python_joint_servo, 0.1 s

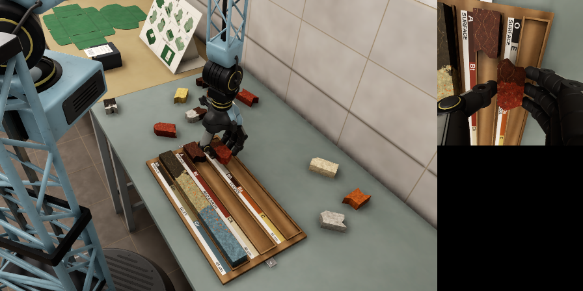R joints 45 54 -2 128 -25 -4 14, 381 -342 89, 3 -2 -100, 82 -58 3, 39, tips 0 -31 175, 30 31 178, 0 31 178, -30 31 178. Torso joints 780. Base. Camera -418 -575 889, 70 21 -69, 33 -94 4
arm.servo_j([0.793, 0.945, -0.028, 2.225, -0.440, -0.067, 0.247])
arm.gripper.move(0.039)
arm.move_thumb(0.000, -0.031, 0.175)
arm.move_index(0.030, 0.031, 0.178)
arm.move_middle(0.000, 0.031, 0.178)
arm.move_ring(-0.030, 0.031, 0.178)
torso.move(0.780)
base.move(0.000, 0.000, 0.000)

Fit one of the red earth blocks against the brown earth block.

arm.servo_j([0.750, 0.951, -0.078, 2.304, -0.397, -0.154, 0.270])
arm.gripper.move(0.023)
arm.move_thumb(0.000, -0.018, 0.171)
arm.move_index(0.030, 0.023, 0.176)
arm.move_middle(0.000, 0.023, 0.176)
arm.move_ring(-0.030, 0.024, 0.176)
